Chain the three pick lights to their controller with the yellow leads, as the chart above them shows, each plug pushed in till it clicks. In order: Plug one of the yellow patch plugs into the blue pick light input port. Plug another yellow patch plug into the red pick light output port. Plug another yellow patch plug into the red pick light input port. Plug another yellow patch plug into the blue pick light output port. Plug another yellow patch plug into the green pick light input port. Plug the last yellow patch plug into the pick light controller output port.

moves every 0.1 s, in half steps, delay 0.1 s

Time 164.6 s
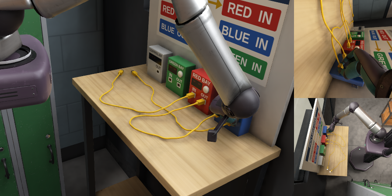C529 R573617437556573539443500582003t518534623i516558625m506545563r490543556l478542551e510507397

hold
R509498502
R501500499
R496500496
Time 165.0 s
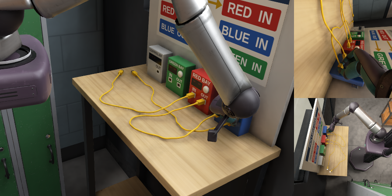C529 R573617437557572539443500582003t518534623i516558625m506545563r490543556l478542551e510507397

R491500495
hold
hold
hold
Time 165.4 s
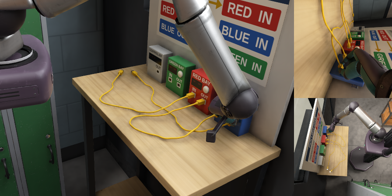C529 R573617437557572539443500582003t516534623i516558625m506545563r490543556l478542551e509506396

R497498497t503523491i505475489
R500498500t501508498i502491497
Rt500499500i500501500
R499496499t500497500i500503500
R497494497t500495500i499504500
R491488498t499490500i499510499m500500502r500498504l501498503
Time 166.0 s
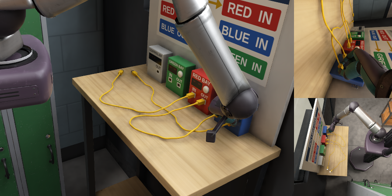C529 R573617437557572539444500583007t516531624i516561626m506545563r490543556l478542551e509506396

R483478504t499493500m500499507r500499504l500499503e491476495
R472468513i500506500m500499505r500498506l500499504e487464496
R456462531502506507500i500501500r500500504
R445462550502514513500m500499504r500500504l501498504
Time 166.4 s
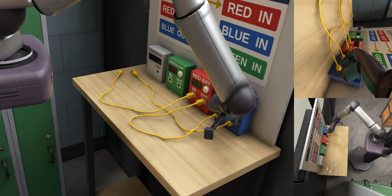C529 R571614437557572539444500583019t515523624i515570625m506544569r490541560l478541554e508502396

R433466569505522521500t500500501r500500502
R428472580506528527500r500500502l501499503
R427478585507532531500m500500502r500500502
R429482582507536531500m500501502
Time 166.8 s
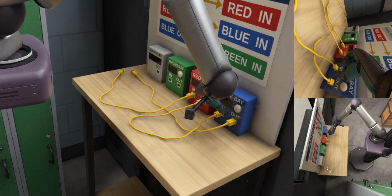C529 R562609446555576536451494587019t515523624i515570625m506543572r490541564l479539558e504493399

R435486579509536532500r500499501
R439488574508536534500e485476516
R443490573508536534500
R444492571508536534500
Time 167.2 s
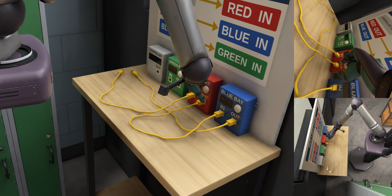C529 R550606461546585528475482595019t515523625i515570625m507543574r490540566l479539559e501487403

R447494568509536532500
R448494567509536532500
R448496567509536532500
R450496565507536531500
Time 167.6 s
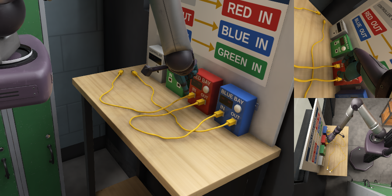C529 R541606473534591524500475597019t515523625i515570625m507543574r490540566l479539559e499485407

R451498566507534531500
R453498565506534532500
R453498565508536534500
R451500564508536534500
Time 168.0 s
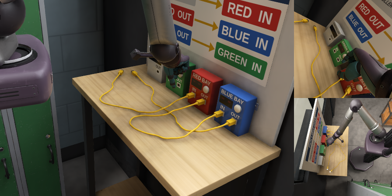C529 R532606484521595522524473593019t515523625i515570625m507543574r490540566l479539559e498484413

R451500564509536532500
R453502565507536531500
R451502566507536531500
R451504569507536531500
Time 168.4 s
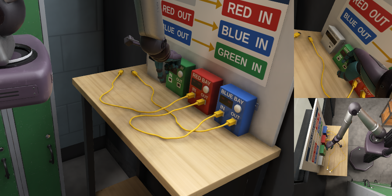C529 R524606495507597523548476584019t515523625i515570625m507543574r490540566l479539559e495483423

R450504571509536532500
R449506572509536532500
R446508575508536534500
R442510580506536532500
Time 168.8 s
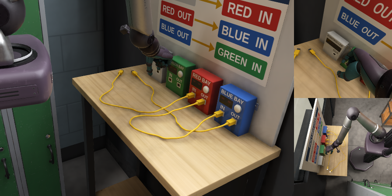C529 R515607507494596528568483571019t515523625i515570625m507543574r490540566l479539559e491483434

R440514588507536531500
R436518593506534529500
R441522592506526524500
R445526585505518515500
